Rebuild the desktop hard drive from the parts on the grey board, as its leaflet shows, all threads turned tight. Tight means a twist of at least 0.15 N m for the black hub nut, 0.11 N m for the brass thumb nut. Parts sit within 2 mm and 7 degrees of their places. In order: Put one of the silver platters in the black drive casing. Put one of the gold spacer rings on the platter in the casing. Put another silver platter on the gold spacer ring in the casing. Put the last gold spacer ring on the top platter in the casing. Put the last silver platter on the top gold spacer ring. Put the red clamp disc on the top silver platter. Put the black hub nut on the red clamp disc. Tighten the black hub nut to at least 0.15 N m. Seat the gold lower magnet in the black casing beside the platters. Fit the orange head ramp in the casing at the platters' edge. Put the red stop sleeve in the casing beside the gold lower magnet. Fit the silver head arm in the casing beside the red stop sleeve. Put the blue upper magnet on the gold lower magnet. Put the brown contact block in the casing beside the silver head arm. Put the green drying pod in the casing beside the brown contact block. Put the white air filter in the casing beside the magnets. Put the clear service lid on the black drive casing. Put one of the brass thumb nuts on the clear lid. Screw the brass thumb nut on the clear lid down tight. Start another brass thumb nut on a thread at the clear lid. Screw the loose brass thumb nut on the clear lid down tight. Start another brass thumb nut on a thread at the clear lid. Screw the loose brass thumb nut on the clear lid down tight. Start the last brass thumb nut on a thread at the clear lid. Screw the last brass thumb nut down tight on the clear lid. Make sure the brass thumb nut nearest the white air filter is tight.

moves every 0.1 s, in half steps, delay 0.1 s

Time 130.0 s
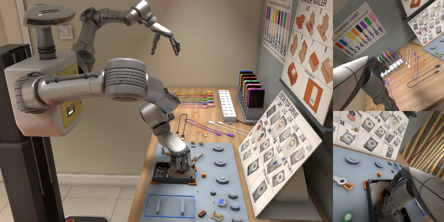C522 R510659489504600496560495420007t517534622i519567623m507548573r489545565e476563441 L497584639500600500400500509103t509510633i525388635m506387635r489387631e400547688

R504506499498626501500t501509498m500500497e534532569
R504506499498626501500t501509498r500501497e526510565
R504506499498626501500t501508498m500501498e518516544
R505506496500626500500t501508498i501493497
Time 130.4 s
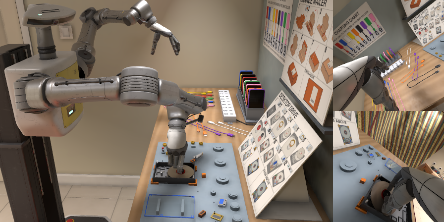C522 R510659490498600494477494403007t517534622i518567623m507548569r489546562e482570452 L497584638500600500400500509103t509510633i525388635m506387635r489387631e399546688

R504506495500626500500
R504506495500626500500
R504506495500626500500
R504506495500626500500e474528439
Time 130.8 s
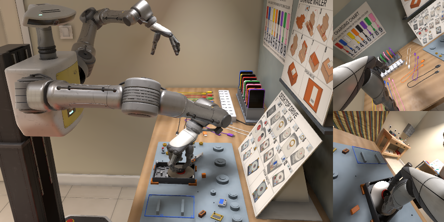C522 R510659490495600497410494456007t517534622i518567623m507549568r489546561e482579449 L497584638500600500400500509103t509510633i525388635m506387635r489387631e399547688

R502506493501618502500
R502504493501578502500
hold
R500504497
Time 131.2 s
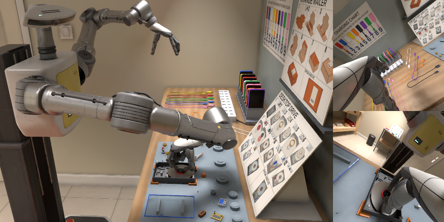C522 R510659490494600501405494530008t517534622i518567623m507549568r489546561e477584437 L497584638500600500400500509103t509510633i525388635m506387635r489387631e399547688

hold
R500504497502508499500t501511497i501492497
R500506497502550499500t502518494i503485493m500499501r500500501
R501506494500586500500t502521492i503482491
